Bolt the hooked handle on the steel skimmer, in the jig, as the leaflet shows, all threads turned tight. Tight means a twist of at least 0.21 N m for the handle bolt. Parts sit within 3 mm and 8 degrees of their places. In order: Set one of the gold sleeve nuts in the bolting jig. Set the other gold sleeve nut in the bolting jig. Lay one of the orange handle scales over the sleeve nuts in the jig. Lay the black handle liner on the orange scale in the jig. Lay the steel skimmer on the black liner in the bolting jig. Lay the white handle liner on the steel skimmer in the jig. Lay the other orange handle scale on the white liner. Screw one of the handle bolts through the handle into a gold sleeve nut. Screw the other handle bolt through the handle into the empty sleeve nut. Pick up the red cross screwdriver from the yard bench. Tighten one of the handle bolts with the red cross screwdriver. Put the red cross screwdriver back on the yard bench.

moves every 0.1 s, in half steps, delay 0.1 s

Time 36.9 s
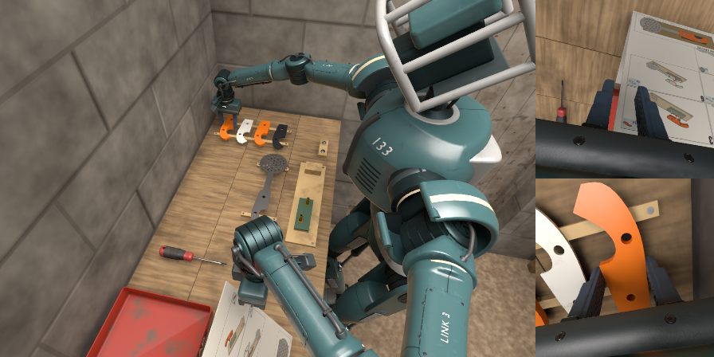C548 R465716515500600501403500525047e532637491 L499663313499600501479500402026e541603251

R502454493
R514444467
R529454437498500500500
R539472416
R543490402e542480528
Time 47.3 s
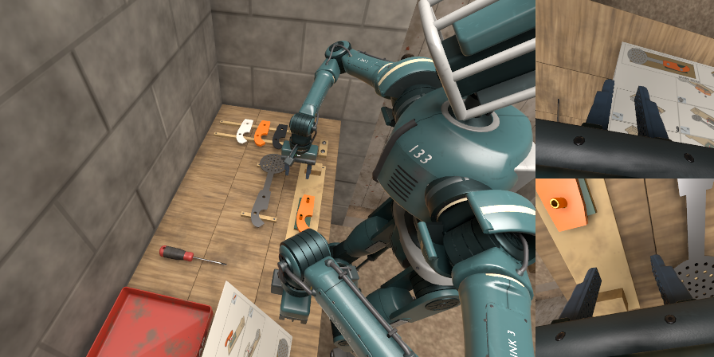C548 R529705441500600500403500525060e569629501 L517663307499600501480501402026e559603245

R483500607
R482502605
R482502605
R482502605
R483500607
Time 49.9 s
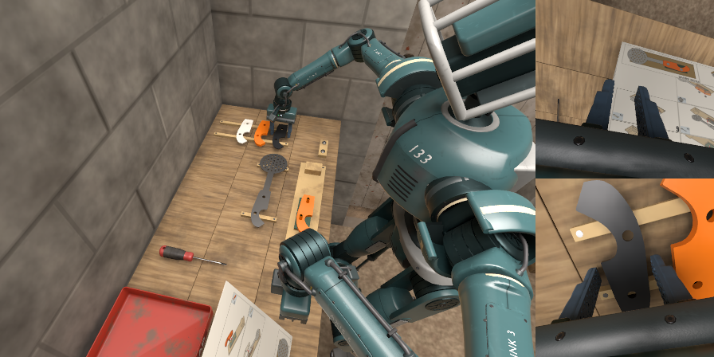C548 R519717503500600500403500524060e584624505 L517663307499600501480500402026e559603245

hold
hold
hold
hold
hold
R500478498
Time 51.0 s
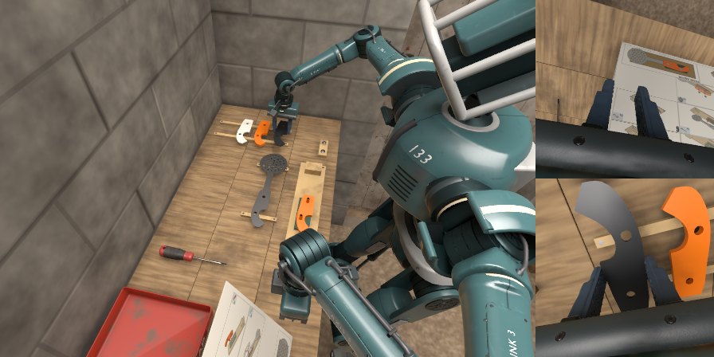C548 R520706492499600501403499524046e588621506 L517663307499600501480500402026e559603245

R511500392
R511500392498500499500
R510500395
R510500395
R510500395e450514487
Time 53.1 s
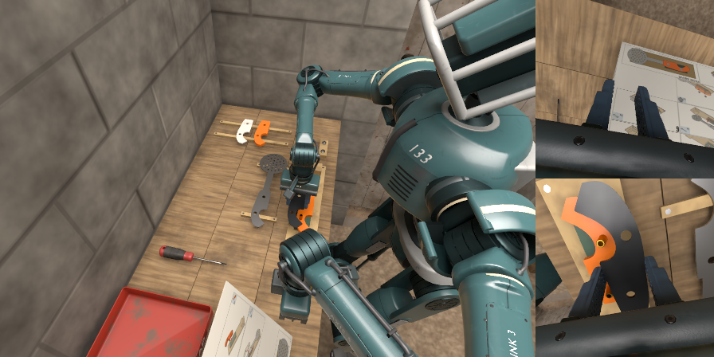C548 R528706404499600500403499524046e541641478 L517663307499600501480500402026e559603245

R528500497
R536502495500502500500
R532504496
R520504497
R510504500
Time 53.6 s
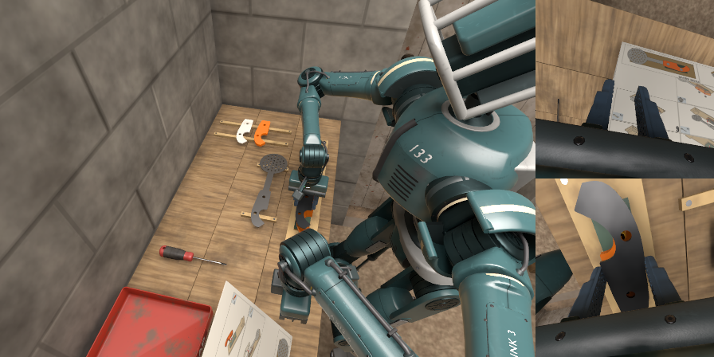C548 R535707404499600500403499525046e542643478 L517663307499600501480500402026e559603245

R504506499
R502508500
R500508500
R498508500
R498508500
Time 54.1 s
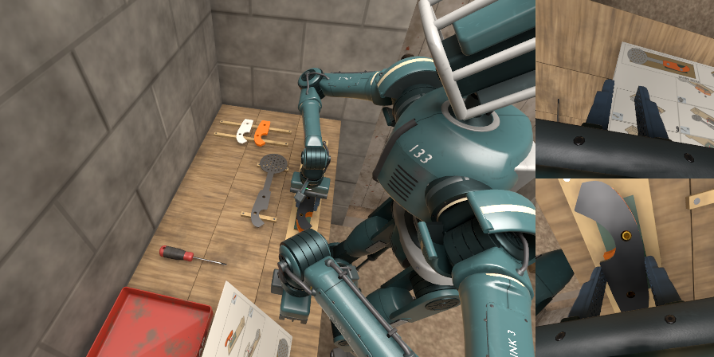C548 R535709404499600500403499525046e543644478 L517663307499600501480500402026e559603245

R500508500
R500506500
hold
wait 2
R500502500
R502506500
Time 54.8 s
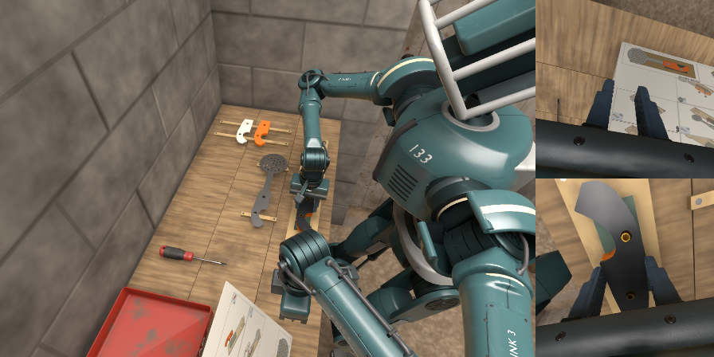C548 R535710404499600500403499525046e543644478 L517663307499600501480500402026e559603245

R500510500
R496508501
hold
R500502500
R506502499
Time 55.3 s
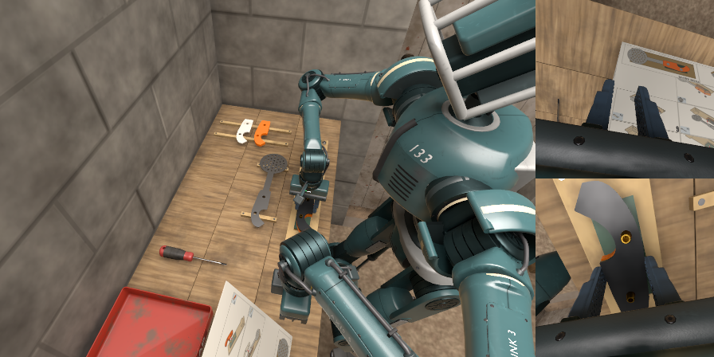C548 R535711404499600500403500525046e543645478 L517663307499600501480500402026e559603245

R506502501
R503502505
R499500504
R497500497
R496500491
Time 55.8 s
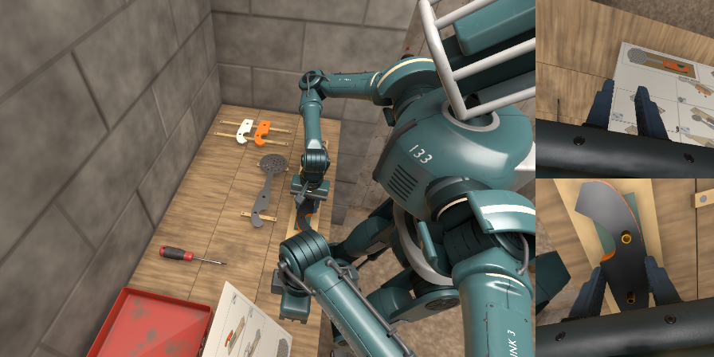C548 R535712404499600500403499525046e543645478 L517663307499600501480500402026e559603245

hold
R500500500e496494501
R501502504
R501504504
R500506500
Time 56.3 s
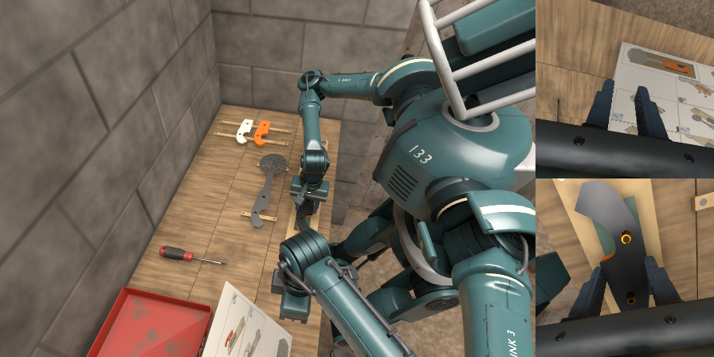C548 R535712404499600500403499525046e543645478 L517663307499600501480500402026e559603245

R500506500
R500504500
hold
hold
R500500500
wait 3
R500500500500500500514
hold
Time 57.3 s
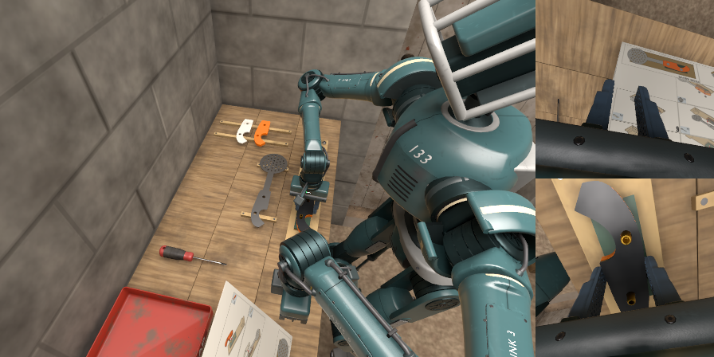C548 R535712404499600500403499525046e543645478 L517663307499600501480500402026e559603245

hold
hold
hold
hold
R500480500
R495462505500500500496
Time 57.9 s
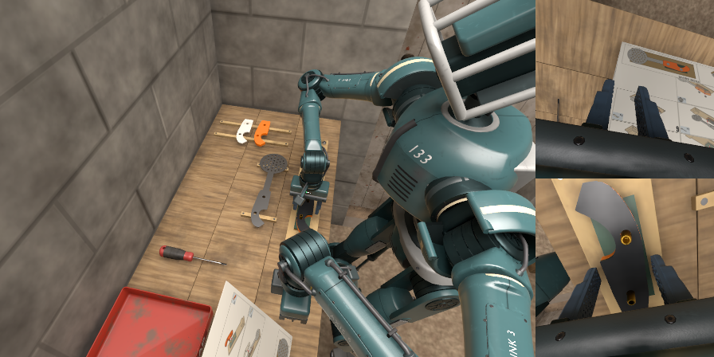C548 R535712404499600500403499525060e543644478 L517663307499600501480500402026e559603245

R476460528
R455472554500498500491
R439484572
R433496580500498500495
R431502582500498500500
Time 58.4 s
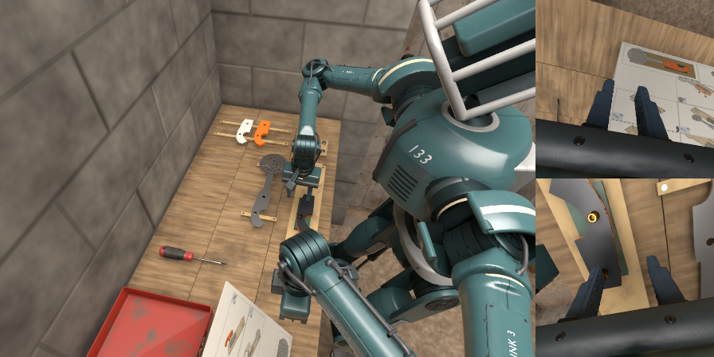C548 R526704415499600500403499524047e549636487 L517663307499600501480500402026e559603245

R433502582500498500496
R435502579500498500500
R440502574502498500500
R454500556502498500500
R468500539
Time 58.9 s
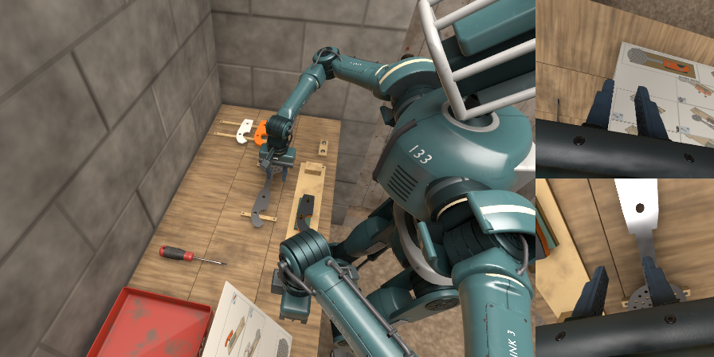C548 R509705435500600500403500522042e555632493 L517663307499600501480500402026e559603245

R484500520
hold
hold
R500500498
hold
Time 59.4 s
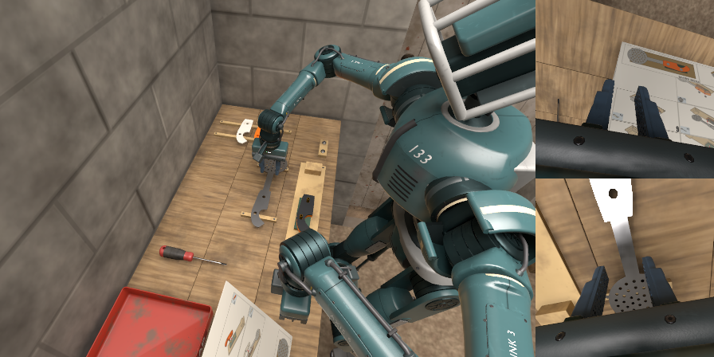C548 R507705439500600500402500522042e555632493 L517663307499600501480500402026e559603245

hold
R500520498
R498538499
R498550499
R498548500
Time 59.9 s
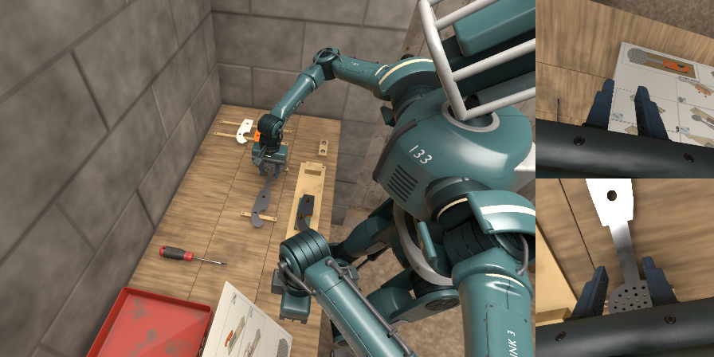C548 R506711439500600500402500522042e554634492 L517663307499600501480500402026e559603245

R500540498e494510493
R500526500
R500512500
hold
hold
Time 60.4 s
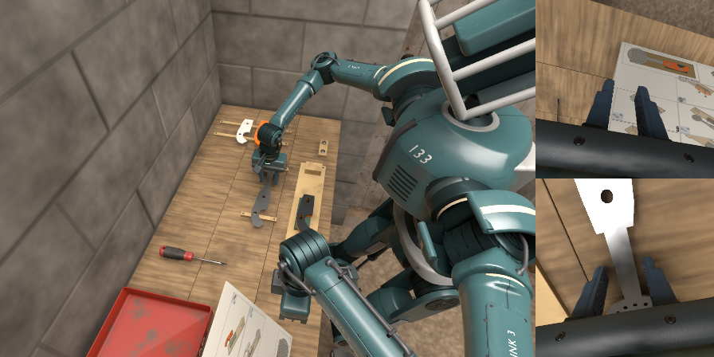C548 R506717439500600500402500522042e553636491 L517663307499600501480500402026e559603245

R500500500500498500468
hold
hold
hold
hold
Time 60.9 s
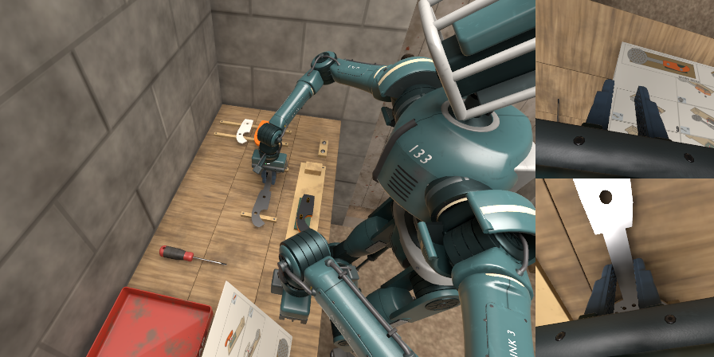C548 R506717439500600500402500521022e553636491 L517663307499600501480500402026e559603245

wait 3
R500480500
R504460499
R523446494
R551446488
R576464482
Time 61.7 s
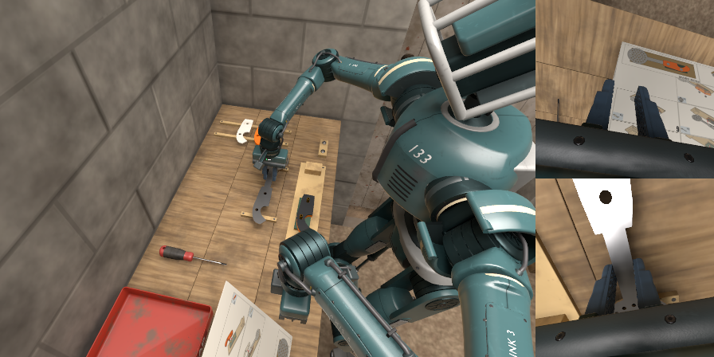C548 R509710438500600500402500521021e557633494 L517663307499600501480500402026e559603245

R588484479
R591498478
R584498480
R564498485
R543498490
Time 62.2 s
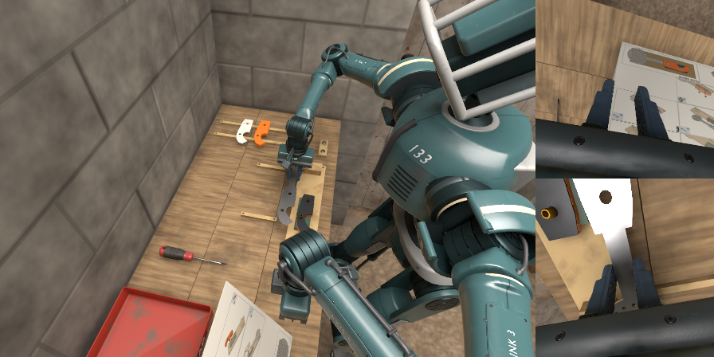C548 R531707433500600500402499521021e564633498 L517663307499600501480500402026e559603245

R519498495500502498500
R508498498
hold
hold
R514500497
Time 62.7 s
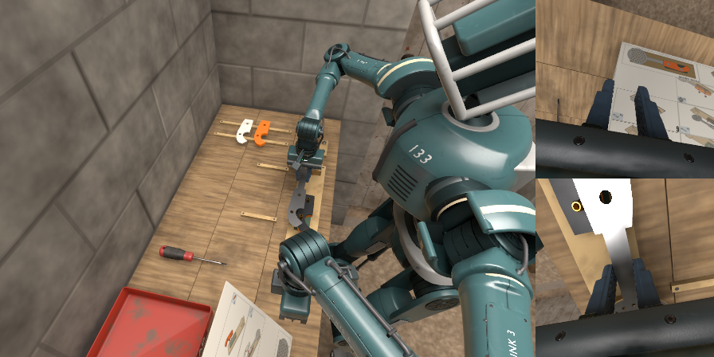C548 R535707432500600500402500522021e565633498 L517663307499600501480500402026e559603245

R529500493
R535500494e505496503
R530500495
R519500495
R512500497
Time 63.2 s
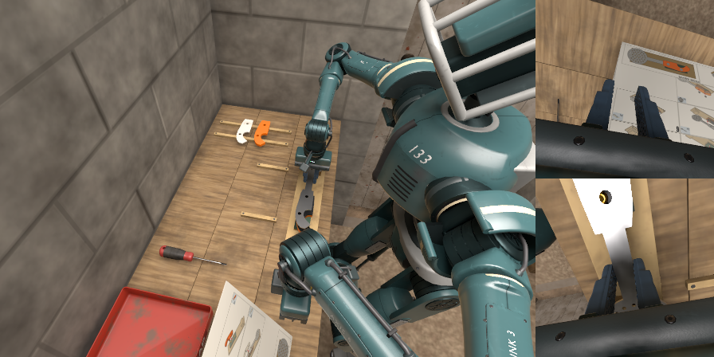C548 R541707430500600500402500522021e566633499 L517663307499600501480500402026e559603245

R506502499
R502504500
R500506500
R500508500
R500508500
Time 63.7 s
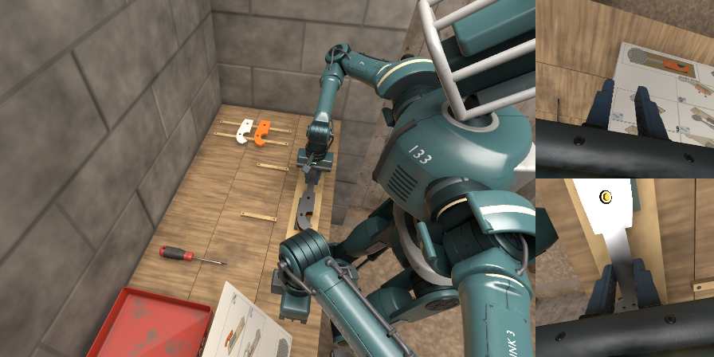C548 R542709430500600500402500522021e566634498 L517663307499600501480500402026e559603245

R500506500
hold
R500500500
hold
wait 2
R500502500
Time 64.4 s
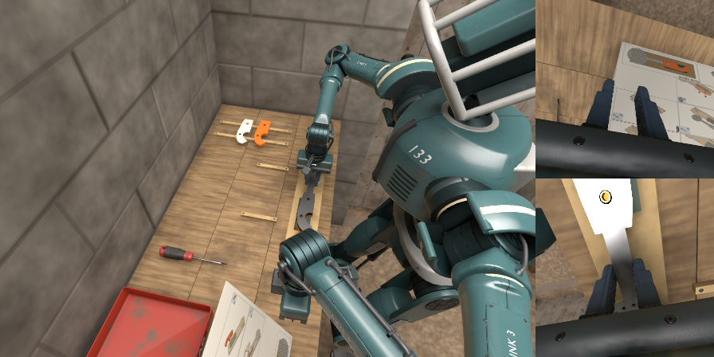C548 R542710430500600500402500522021e566634498 L517663307499600501480500402026e559603245

R498508500
R496508501
R494504499
R498500500
R504500499
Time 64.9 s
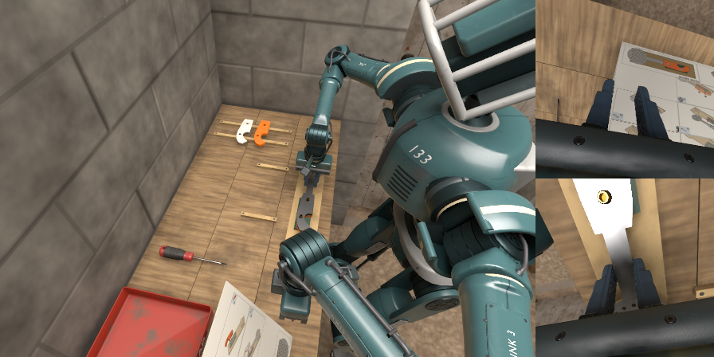C548 R542712430500600500402501522022e566635498 L517663307499600501480500402026e559603245

R508500498
R506500501
R499498504
R499498502
R497498495
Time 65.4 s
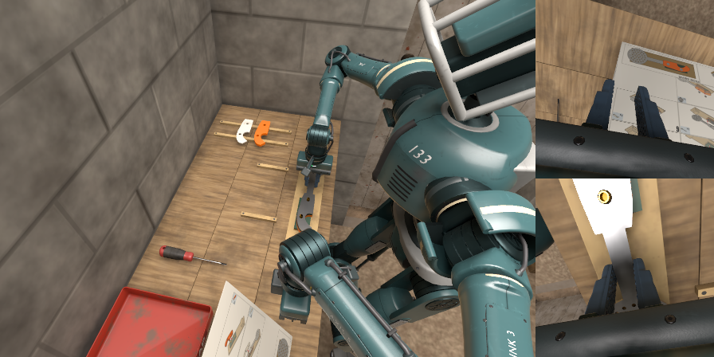C548 R542712431500600500402500522021e566635498 L517663307499600501480500402026e559603245

R498498492
R499498496
R500500502
hold
R500500502
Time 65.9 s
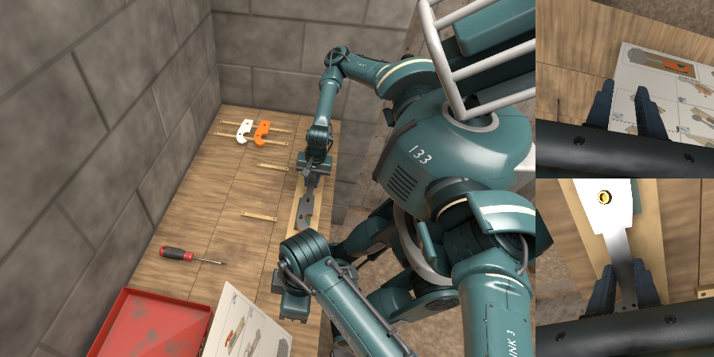C548 R542712430500600501402500522021e566635498 L517663307499600501480500402026e559603245

R500500500
hold
hold
R500502500500500500518
hold
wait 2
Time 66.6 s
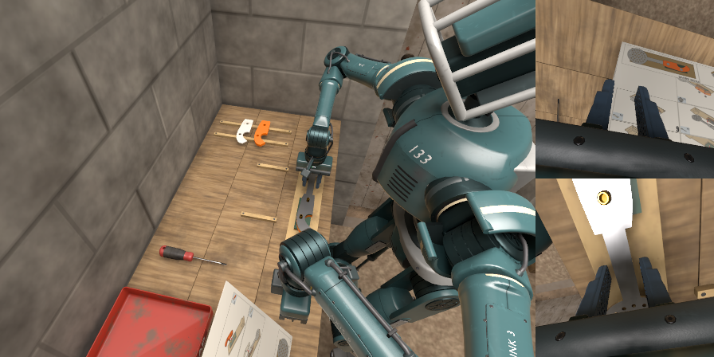C548 R542713430500600501402500522039e566635498 L517663307499600501480500402026e559603245

hold
hold
R500478500
R495458505
R476458530500500500503
R456472558500500500505
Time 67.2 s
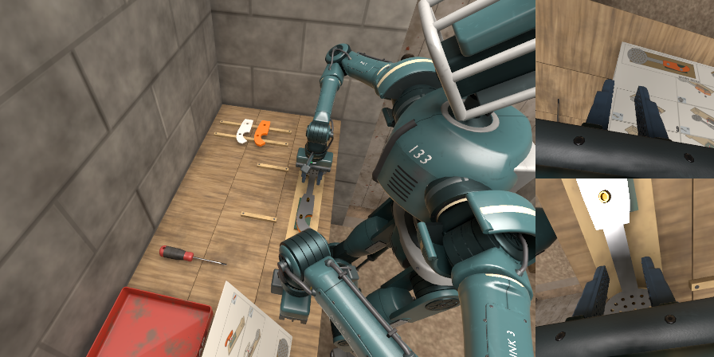C548 R540706432500600501402500522041e568632499 L517663307499600501480501402026e559603245

R443488578
R438496585
R437500587
R434500586500500502504
R436502585
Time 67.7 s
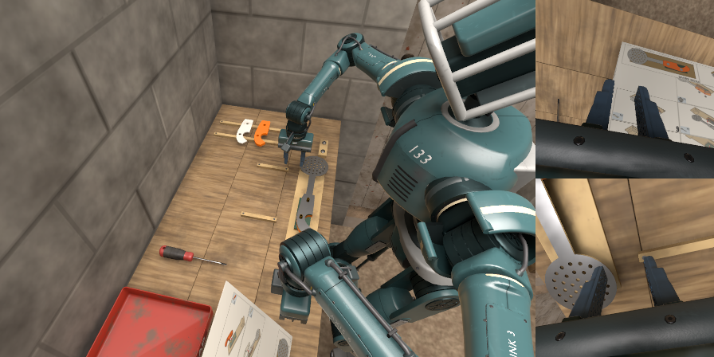C548 R525704454500600500402500522048e576626503 L517663307499600501480500402026e559603245

R437502587500502500500
R436500585
R436500585500500502504e487494497
R436500585
R438502585
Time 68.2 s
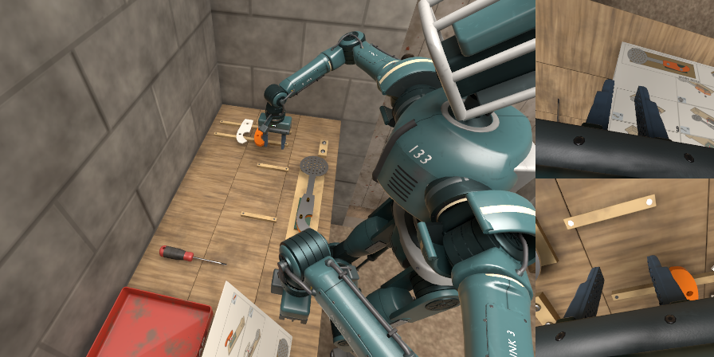C548 R508705476500600500403500523052e574625503 L517663307499600501480500402026e559603245

R436502585
R437502587502502500505
R437500587
R437500587
R440500582
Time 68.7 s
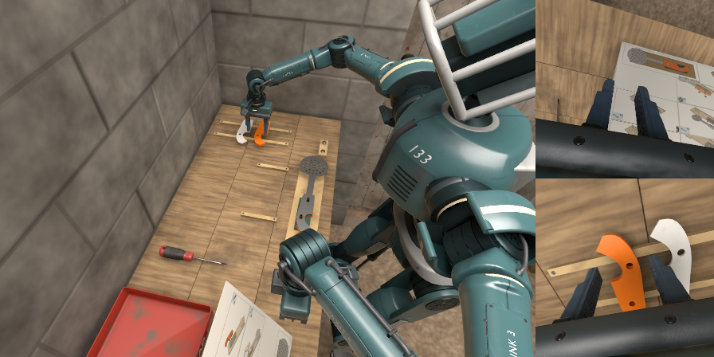C548 R492705498501600500403501524057e564628499 L517663307499600501480500402026e559603245

R444500577
R457500560
R471500540502500501503
R484500520
hold
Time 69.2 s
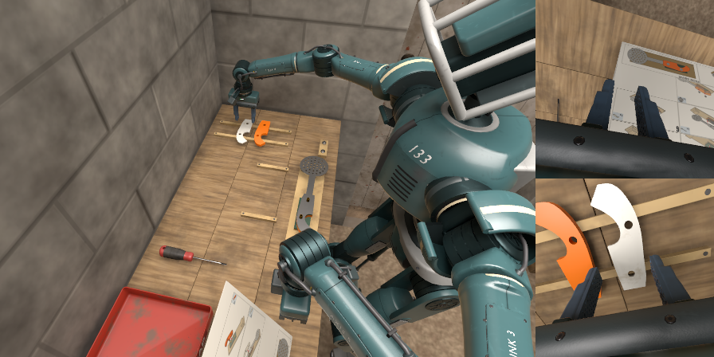C548 R483705511500600500403500524060e552631491 L517663307499600501480500402026e559603245

R499500502
hold
hold
hold
R501518498
R501536496
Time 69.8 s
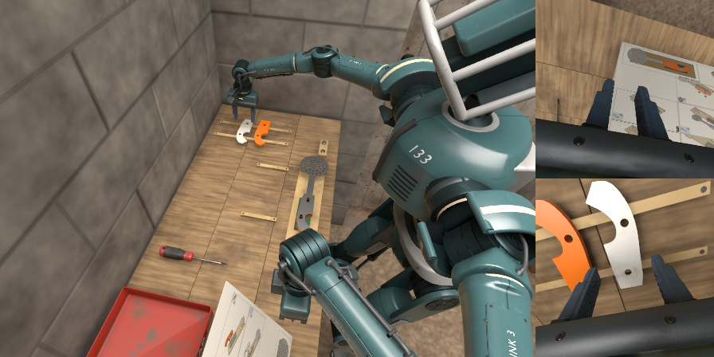C548 R482705512500600500403500524060e552631491 L517663307499600501480500402026e559603245

R501548494
R501546494
R501538496
R500526500
R500514500
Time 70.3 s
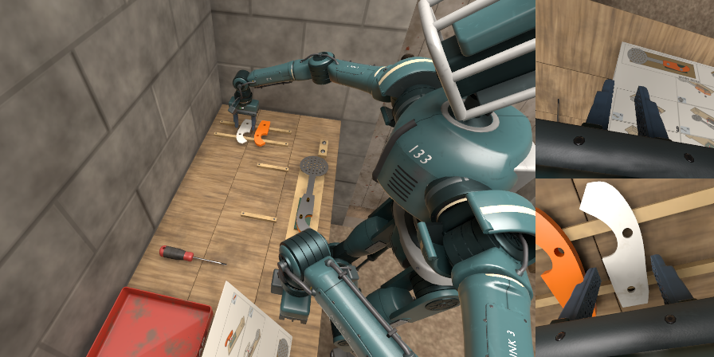C548 R483716510500600500403500524060e550636488 L517663307499600501480500402026e559603245

hold
hold
R500498502500500500475
hold
R500500500
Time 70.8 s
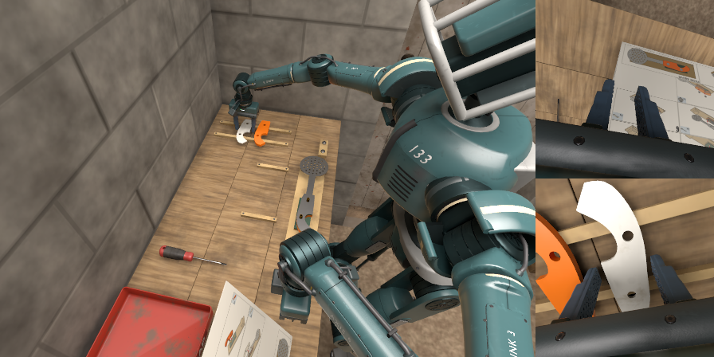C548 R483717511500600500403500524051e550636488 L517663307499600501480500402026e559603245

hold
hold
hold
R500476500
R502454493
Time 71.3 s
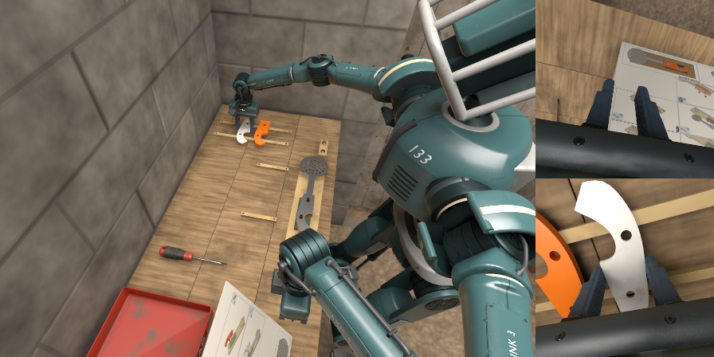C548 R483715510500600500403500524046e550636488 L517663307499600501480500402026e559603245

R515446468
R528456436
R539474413e548470536
R542488399
R545500395
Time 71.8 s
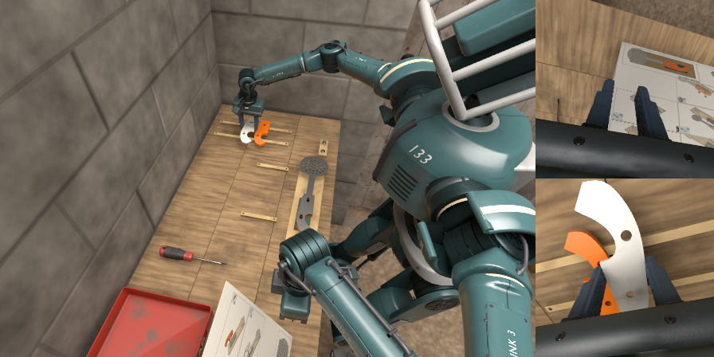C548 R489706494500600501403499524046e561628497 L517663307499600501480500402026e559603245

R545502397
R545502397498500499500
R543500395
R543500397
R545500397
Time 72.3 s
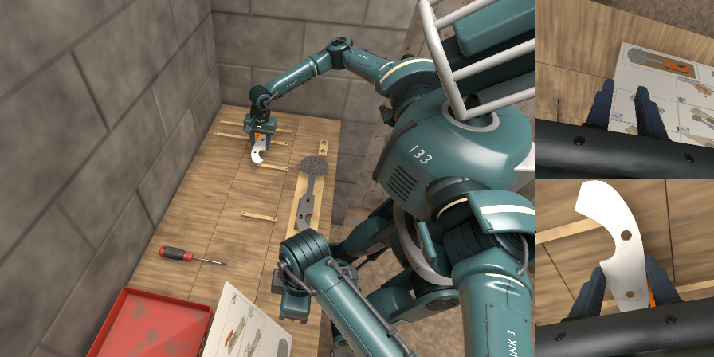C548 R501706468500600501403500524046e565628499 L517663307499600501480500402026e559603245

R544500399
R543500397e479502491
R543500397
R543498397498500499500
R544500399
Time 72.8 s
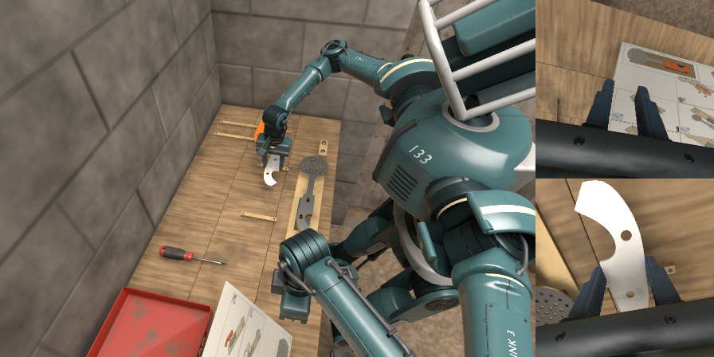C548 R512706441500600500403500524046e559630496 L517663307499600501480500402026e559603245

R544500399
R544500399
R543500397
R541500404
R538500411
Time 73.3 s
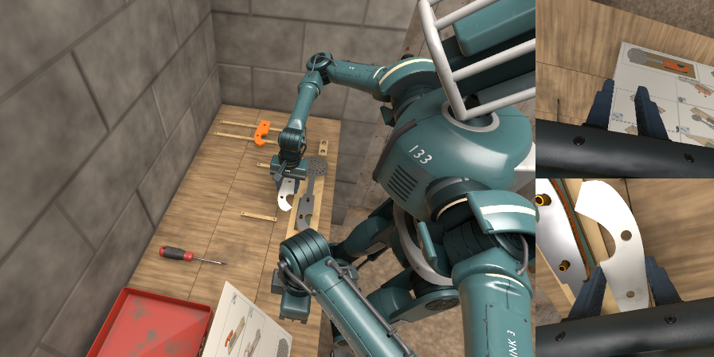C548 R523706415500600500403500524046e546637485 L517663307499600501480500402026e559603245

R531500431e460518452
R522500454e471508466
R510498475
hold
hold
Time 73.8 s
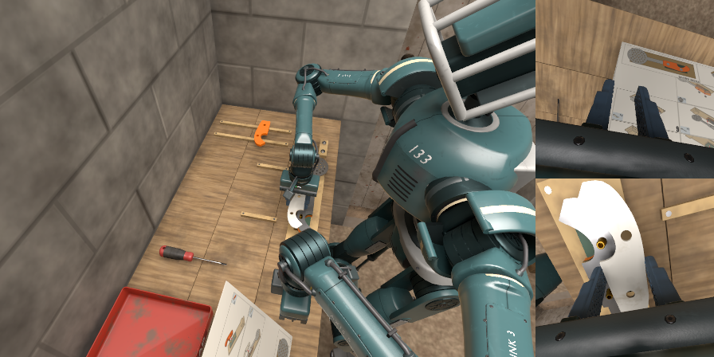C548 R528706404500600500403500524046e540640477 L517663307499600501480500402026e559603245

hold
R515500501
R529502499500502500500
R537502499
R533504498
R520504499
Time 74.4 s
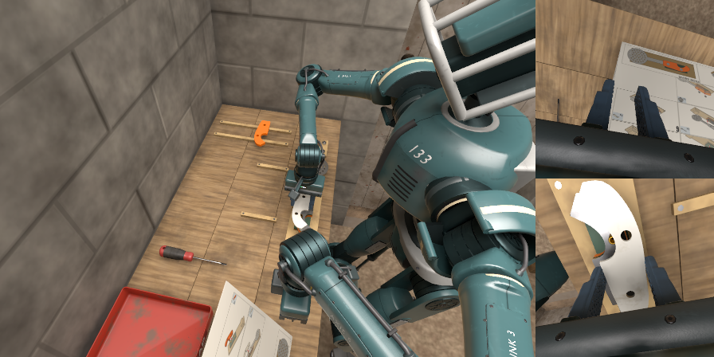C548 R533706404500600500403500525046e541641478 L517663307499600501480500402026e559603245

R512506499
R504506501
R502508500
R500508500
R500508500
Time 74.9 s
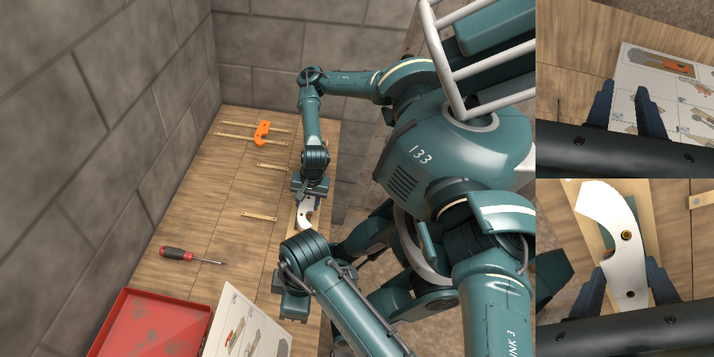C548 R535708403500600500403500525046e542642478 L517663307499600501480500402026e559603245

R500510500
R500510500
hold
hold
hold
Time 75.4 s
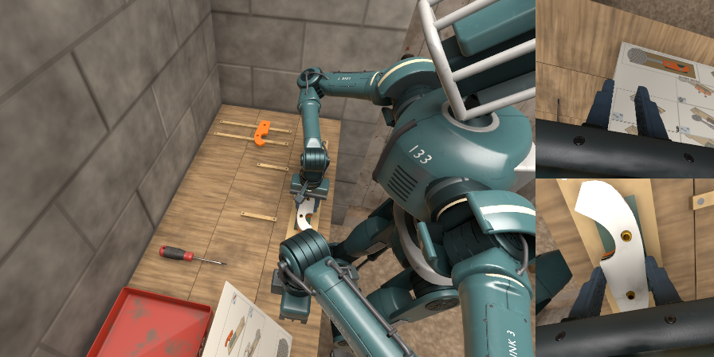C548 R535710404500600500403500525046e542643478 L517663307499600501480500402026e559603245

R500502500
R498504500
R498506500
R500508500
hold
hold
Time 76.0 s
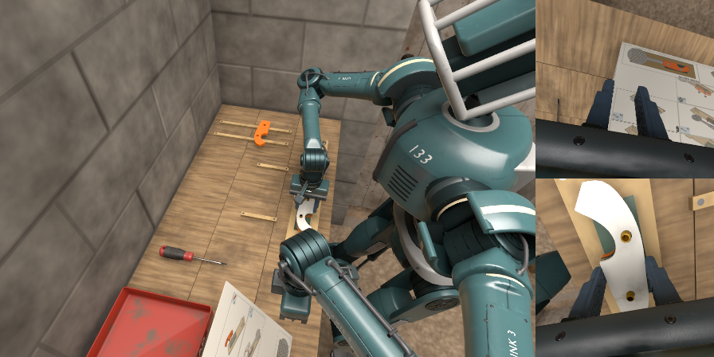C548 R535711404499600500403499525046e542643478 L517663307499600501480500402026e559603245

R500506500
R500504500
R500500500
R498500499
R495502497
R498502499
R502502501
R505502505
